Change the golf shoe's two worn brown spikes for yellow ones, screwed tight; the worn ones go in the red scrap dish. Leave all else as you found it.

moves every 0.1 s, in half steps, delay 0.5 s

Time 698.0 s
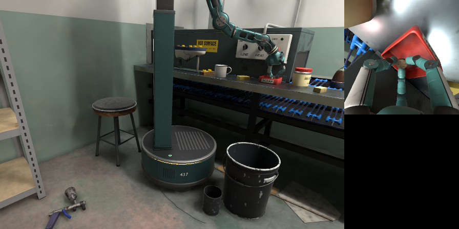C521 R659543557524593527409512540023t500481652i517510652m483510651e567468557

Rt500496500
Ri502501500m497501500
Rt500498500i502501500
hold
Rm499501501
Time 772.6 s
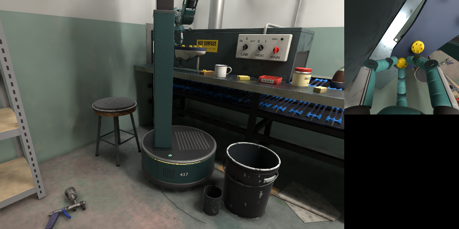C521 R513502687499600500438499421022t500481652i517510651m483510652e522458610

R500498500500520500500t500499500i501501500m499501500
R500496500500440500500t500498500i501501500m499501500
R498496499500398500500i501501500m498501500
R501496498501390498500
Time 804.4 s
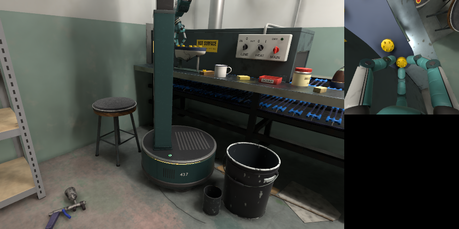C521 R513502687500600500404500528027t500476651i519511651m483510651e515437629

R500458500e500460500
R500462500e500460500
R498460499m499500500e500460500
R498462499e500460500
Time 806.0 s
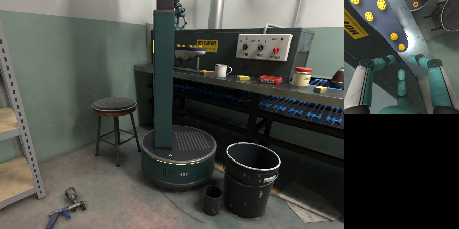C521 R513472687500600500404500529037t500474652i523513652m477513652e515407629

R520538453498480499500
R524542441498478499500
R529546420501478498500
R533544405503478500500
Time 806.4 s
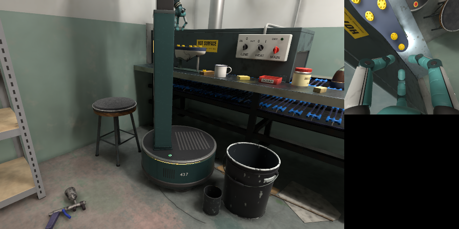C521 R513472687500600500404500527037t500474652i523513652m477513652e515407629

R536540395503480500500
R535536392503482500500
R536536390500484500500
R539538390500486500500
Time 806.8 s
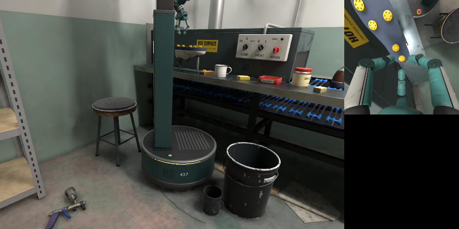C521 R517480676500600499401501513037t500474652i523513652m477513652e518421618

R544544396502486501500
R548552401500482503500
R554562413502480501500
R559572424503478500500
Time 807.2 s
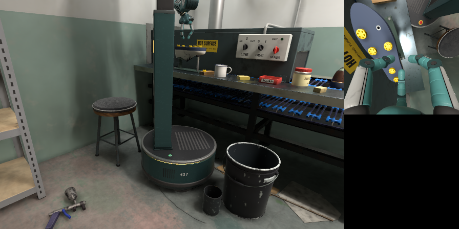C521 R525489653501600502400501499037t500474652i523513652m477513652e526437593

R565580436504478498500
R566586447504478498500
R563586462502482497500
R560582480500486497500
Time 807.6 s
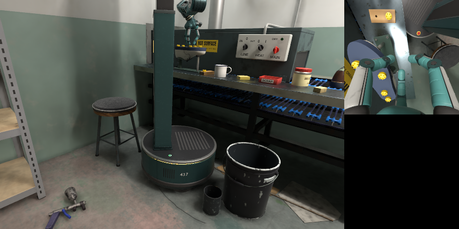C521 R533497634499600502401500488037t500474652i523513652m477513652e534444567

R554570500496492499500
R548556516494498498500
R536544519
R522534514498502499500
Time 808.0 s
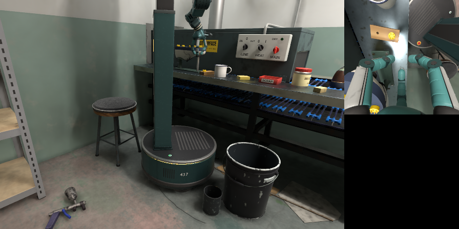C521 R546514619499600504404500472037t500474652i523513652m477513652e537443548

R511518506498502499500
hold
R500500500
hold
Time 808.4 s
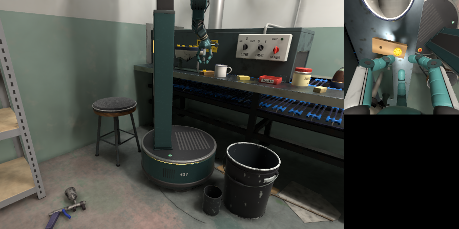C521 R559531618500600501406500466037t500473652i523513652m477513652e535443552

R500502500
R500518500
R500534500t500502500i498499500m502499500
R502536501i497498499m503498499
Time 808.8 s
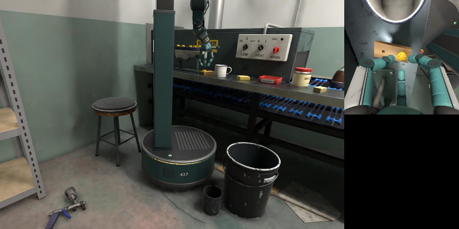C521 R561534619500600500406500467037t500473652i523513652m477513652e535444557

R500530500t500505498i493496497m507496497
R500524500t500500501i499500500m501500500
R500516500t500502499i497498499m503498499
R500508500t500499501i502501502m498501502
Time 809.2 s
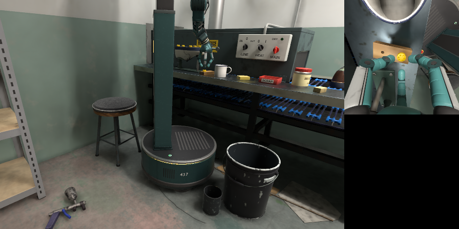C521 R561537619500600500406500467037t500474652i523513652m477513652e535444558

Rt500504500i498499501m501499501
Rt500503501m502499501
R500502500t500504501i497498501m503498501
Rt500501499i497499499m502499499
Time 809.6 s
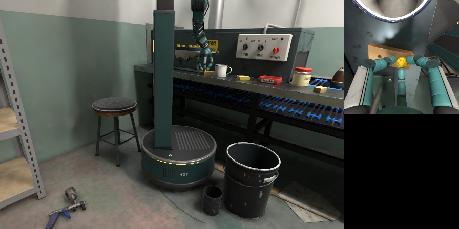C521 R561543619500600500406500467027t500477651i518510651m481511651e536444562

Rt500504498i493496497m506497497
Rt500507496i489494494m510494494
Ri491494495m509495495
hold
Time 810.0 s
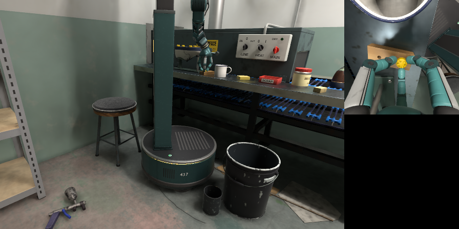C521 R561543619500600500406500467025t500479653i518510652m482510652e536444563

Rm508495496
hold
hold
R500494500
R500484500
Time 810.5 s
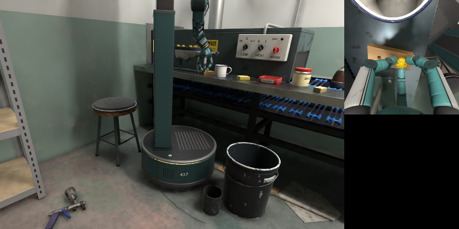C521 R561544619500600500406500467022t500480651i516509651m483510651e536444563

R502476501
R503470502500498500500
R499452502500494500500
R496432499502488501500
R488414496503474500500
R482404497504462501500
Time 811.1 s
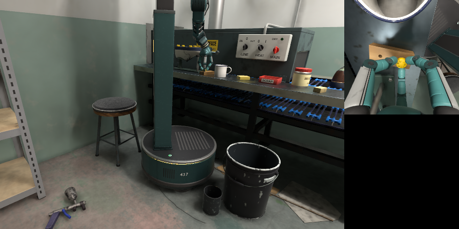C521 R561541620500600500406500467022t500480651i516509651m483510651e536444562

R478396509503454500500
R478394526501450498500
R476398547499450502500
R472408561495452504500
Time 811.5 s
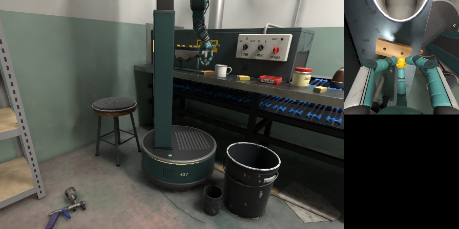C521 R561532620500600501407500463022t500480651i516509651m483510651e535444555

R471426576496452502500
R472446581497452500500
R476464577498456499500
R479478566501462498500
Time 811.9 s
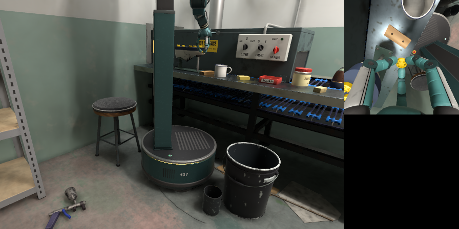C521 R556507623500600503427502432022t500480651i516509651m483510651e533442545

R486496547501472498500
R490508530500484500500
R495510514500492500500
R499504504
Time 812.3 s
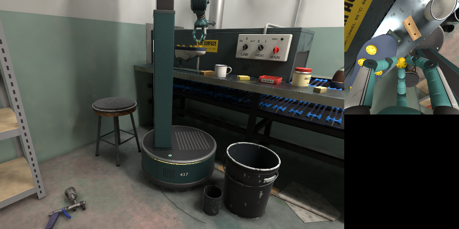C521 R550493639499600500454500411022t500480651i516509651m483510651e535444556

R500500500502500501500
hold
hold
hold
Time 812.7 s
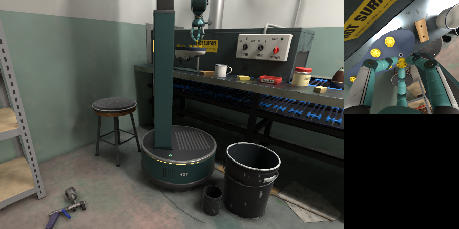C521 R547492648500600499471500404022t500480651i516509651m483510651e536444566

hold
hold
R501500498
hold
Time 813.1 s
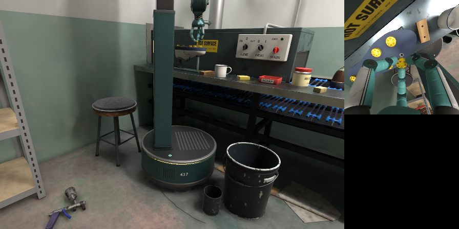C521 R547493648500600500472500404022t500480651i516509651m483510651e536444566

hold
Ri492494496m507494497
Ri492494496m507494497
R500508500i492494496m508494496
R502520501i492494496m508494496
R503528500i492494496m508494496
R501528498i492494496m508494496
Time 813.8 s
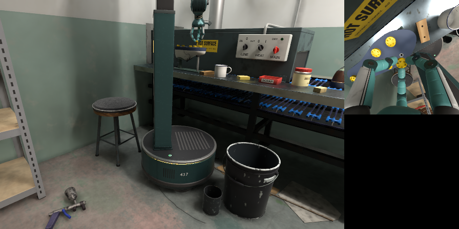C521 R547493648500600500472500404022t500480651i516509651m483510651e536444566

R500524500i492494496m508494496
R500516500i492494496m508494496
R500510500i492494496m508494496
R500506500i492494496m508494496
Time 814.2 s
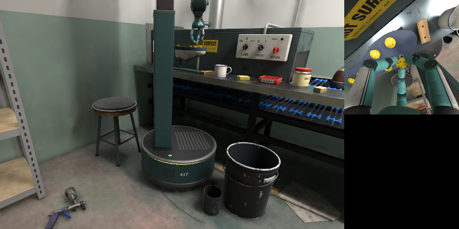C521 R547495648500600500472500404022t500480651i516509651m483510652e536444566

R500504500i492494496m508494496
R500502500i492494496m508494496
R500502500i492494496m508494496
R500502500i492494496m508494496
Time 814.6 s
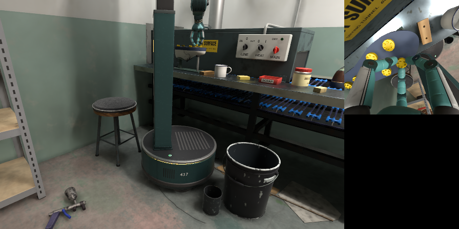C521 R548500648500600500472500404022t500480651i516509651m483510652e536444566

R500502500i492494496m508494496
Ri492494496m508493496
Ri492494496m508493496
Ri492494496m508493496
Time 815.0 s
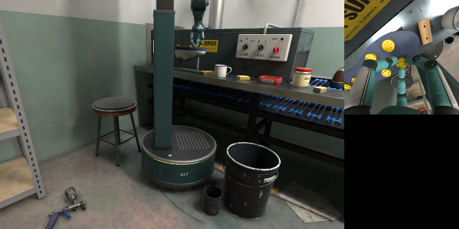C521 R547501648500600500472500404022t500480651i516509651m483510652e536444565

Ri492494496m508493496
R500500500500522500500i492494496m508493496
R500502500498560499500i492494496m508493496
R500502500498588499500i493494496m508493496
R500502500500604500500i493494496m508493496
R500502500500616500500i493494496m508493496
R499502502500620500500i493494496m508493495
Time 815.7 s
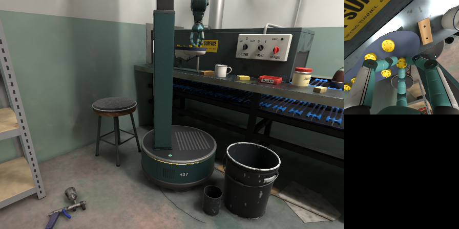C521 R547501648500600500470500405022t500480651i516509651m483510652e536444565

R499502502500622500500t500505498i495495497m506495497
R499502502500622500500t500502499i498498499m502498499
R500500503498604499500t500499500i501500500m499500500
R502500501497522500500t500499500m499501500
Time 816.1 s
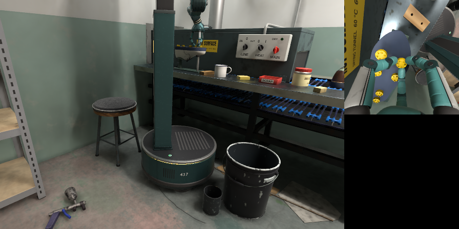C521 R547501648500600500418500443022t500480651i516509651m483510652e536444571

R502500501499434502500t500498500i501501500m498501500
R498498499500388500500
R500496497500378500500
R501498498502378501500
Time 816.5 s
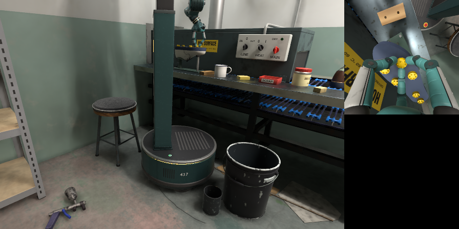C521 R547501648500600501404500528024t500480651i517510651m483510652e534441585

R502502501502380501500t500501501i499500501m501500501
R500504500502388501500t500499500i499500500m501500500
R500504500502396501500t500503499i495497498m505497498
R502502501503426500500t500499500i499500500m501500500
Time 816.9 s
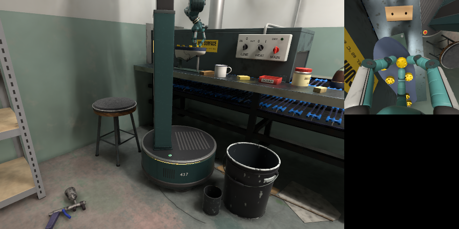C521 R547501648500600499402500482028t500478651i519511652m481511652e534442582

R502500501503466500500t500503500i496498499m503498499
R502500501500516500500t500506498i492496497m507496497
R501502498499564502500t500505498
R500502500500594500500i494497497m506496497
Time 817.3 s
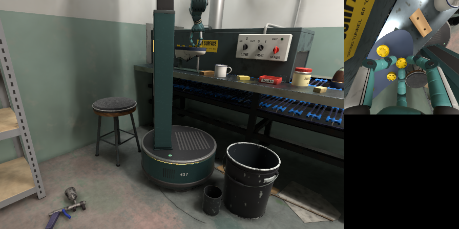C521 R547501648500600499449499414027t500478652i518510652m481511652e536444569

R500500500500610500500
R500500500500618500500t500504499i493496497m508496497
R499500502498622499500t500505498i492495496m509495496
R499500502498622499500t500503499i495497498m506497498
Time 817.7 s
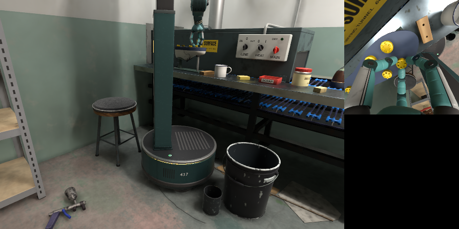C521 R547501648500600500465500406024t500480652i517510652m482510652e536444566

R502500501500622500500t500501500i499499500m501499500
R502498501500592500500t500499500i501500500m499501500
R502498501498502499500t500498500i501501500m499501500
R499498502499420502500m499501499
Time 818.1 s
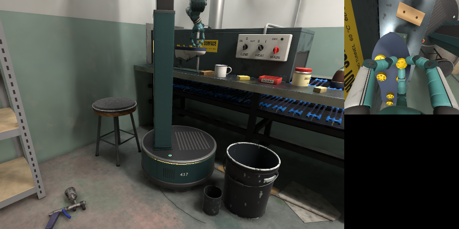C521 R547502648499600500406499467023t500480651i517510651m483510651e535443574

R498498499499384502500m499501500
R500498497500378500500
R501498498502378501500
R501500498502382501500t500502501i498499500m501499501
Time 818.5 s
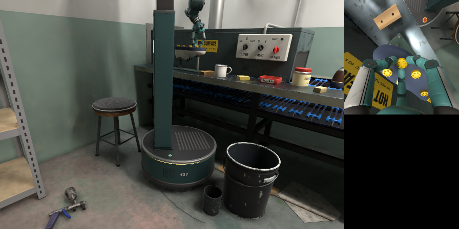C521 R548501648500600500407500537026t500479652i519511652m482511652e534440588

R500504500502390501500t500500501i498499499m501499500
R499504502502400501500t500504499i493496498m506496498
R502502501503432500500t500508496i490494495m510494495
R502500501503474500500i490494495
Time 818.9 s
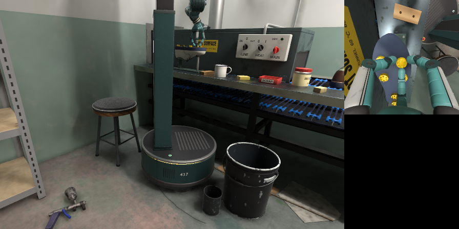C521 R547501648500600499410500456027t500478651i519511652m481511652e535443577

R502500501500528500500t500506498i492495496m507496497
R502500501500572500500t500504498i493496497m506497497
R500500500500598500500t500504499i494497498m505497498
R500500500500612500500t500504498i493496497m506496497
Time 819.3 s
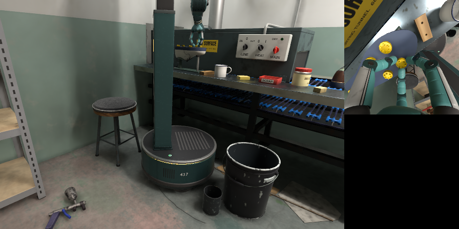C521 R547502648500600499466499406024t500479652i517510652m483510652e536444567

R502500501498620499500t500506498i492495496m507496497
R502500501498622499500t500507497i491495495m508495496
R502500501500622497500t500503499i495497498m505497498
R502500501500622500500t500499500i499500500m501500500
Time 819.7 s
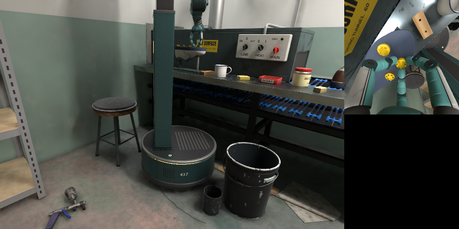C521 R547502648500600500441499419023t500480652i516509651m483510651e536444567

R502498501500598500500i501500500m499500500
R503498500498552499500t500498500i501501500m498501500
Rt500498500i501501500
hold
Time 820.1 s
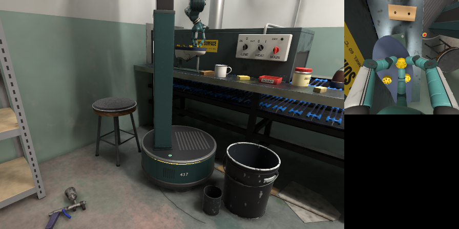C521 R547502648499600500400500493023t500480652i516509651m483510651e535442579

Ri500500499
hold
hold
R499502502
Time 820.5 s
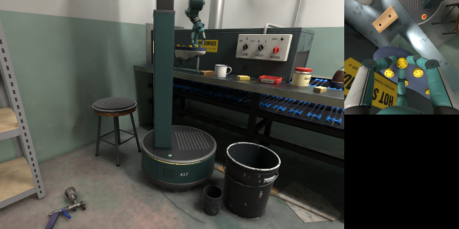C521 R548501648501600500412501548027t500478652i519511652m481511652e534439591

hold
hold
hold
R500498500500452503500
R500498500500402503500
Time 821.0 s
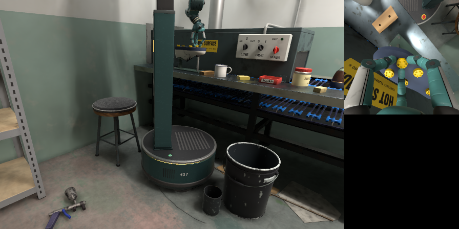C521 R548501648501600500412501548029t500477652i519511651m481511652e534439591

R500498497500380500500
R500496497501378498500
R500498497502380501500
R501500498502382501500t500501501i500500501m501500501
R502504501503388500500t500504501i498499501m502499501
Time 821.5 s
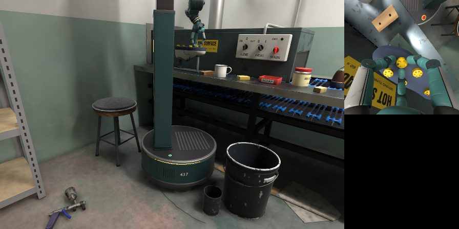C521 R547502649499600500407500536029t500477652i519511651m481511652e534440589

R502504501503396500500t500501500i500500501m500500501
R502502501503424500500t500504498i495497498m506497498
Rt500508497i490494496m510494496
R500500500500518500500t500509497i489493495m511493495
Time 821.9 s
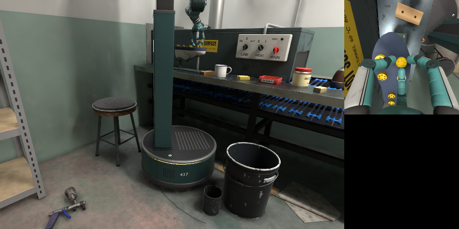C521 R547501648499600499413499450029t500477652i519511651m481511652e535443574

R500500500499564502500t500506498i491495496m509495496
R500500500498594499500
R500500500498610499500t500506497i491495496
R500500500500618500500t500507497m509495495
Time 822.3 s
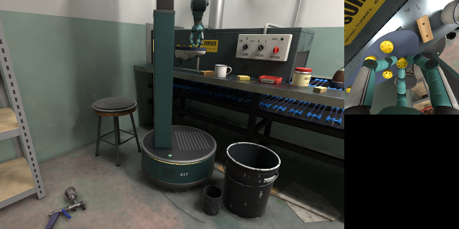C521 R547502648500600500468500405026t500479652i519511652m482510652e536444566

R500500500500622500500
R500500500498622499500t500504498i494496497m506496497
R500500500498620499500t500501500i499499500m501499500
R500498500498590499500t500499500i501500500m499500500
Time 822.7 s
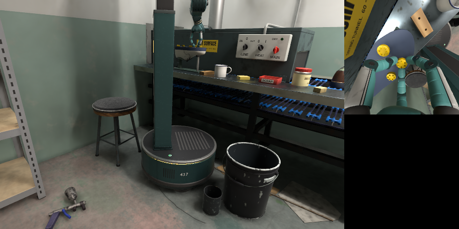C521 R547502648499600500436499423023t500481652i517510652m483510652e536444569

R500498500500502500500t500499500i501501500m499501500
R500498500499422502500t500498500i502501500m498501500
R500496497500386500500t500498500m497501500
R500496497500378500500t500498500i501501500
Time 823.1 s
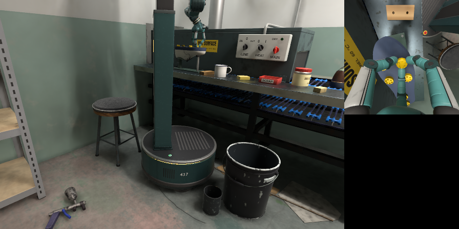C521 R547502648499600500400499501023t500481652i517510652m483510652e534441582

R500498497502378501500m498501500
R500502500502382501500t500503500i497498500m503498500
R502504501503392500500t500503499i496497498m504498498
R502502501503400500500t500506498i492495497m508495497
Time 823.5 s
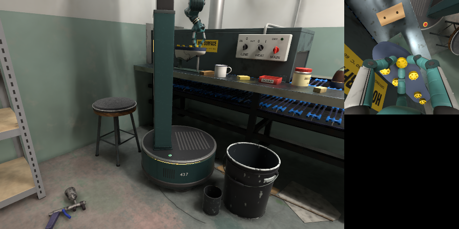C521 R547502649499600500401499511027t500478652i519511652m482510652e534441585

R502500501503432500500t500508497i489494495m510494495
R502500501503472500500
R500500500500522500500
R500500500499568502500
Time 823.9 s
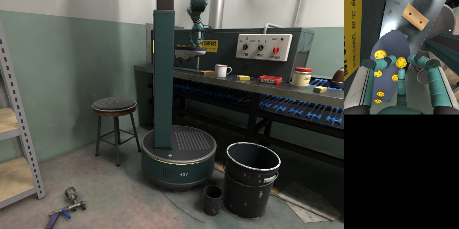C521 R547501648499600499429499430029t500477652i520511652m480511652e536444571

R500500500499596502500i491495496
R500500500498612499500
R500500500498618499500
R500500500501620498500
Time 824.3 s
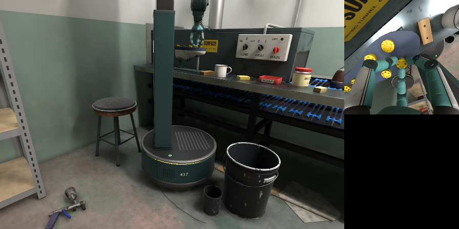C521 R547502648500600500471500404023t500481652i517510652m483510651e536444566

R499500502500622500500t500504499i495497498m505497498
R500500500498622499500t500501500i499499500m501499500
R500500500497602500500t500499500i501500500m499500500
R500500500497556500500t500498500i501501500m499501500
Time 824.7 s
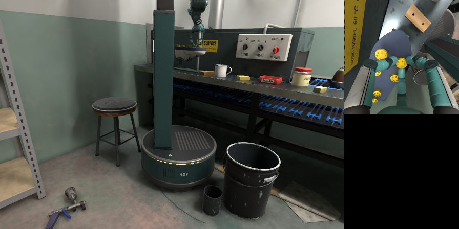C521 R547502648499600500420499440023t500480652i517510651m483510651e535443572

R500500500500518500500i502501499m498501499
R500500500500502500500t500499500
hold
Rt500499500i501501501m499501501
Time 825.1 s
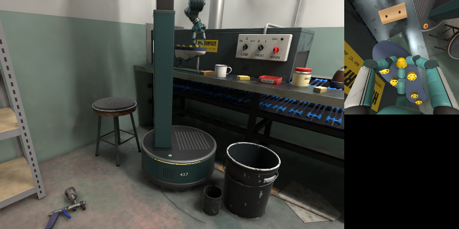C521 R547502648500600501401499514023t500480652i517510652m483510651e534440586

R500500500500482500500t500498500m499501501
R499498502502436501500i501501501
R498498499502396501500m499501500
R500496497500380500500t500499500m499501501
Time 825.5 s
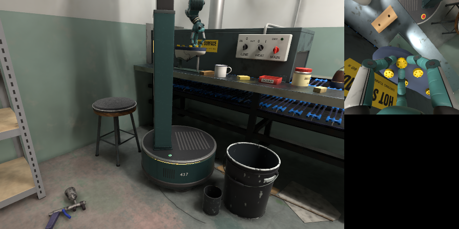C521 R547502648500600500412500548028t500478652i519511651m481511651e534439591

R501496498500380500500
R501500498502380501500
R501502498502384501500t500504500i496498500m503498500
R500502500503392500500m505497500
